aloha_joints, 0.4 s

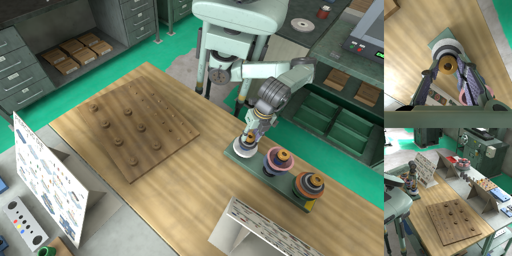R joints -93 109 63 109 62 107 121, 560 220 159, 0 0 -100, -56 83 0, 38. Torso joints 582. Base. Camera 1059 138 835, -54 -17 -82, -37 93 5
[-1.626, 1.909, 1.107, 1.906, 1.076, 1.866, 2.109, 0.32, 0.582, 0.000, 0.000, 0.000]

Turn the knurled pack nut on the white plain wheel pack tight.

[-1.609, 1.881, 1.092, 1.903, 1.096, 1.894, 2.557, 0.23, 0.583, 0.000, 0.000, 0.000]
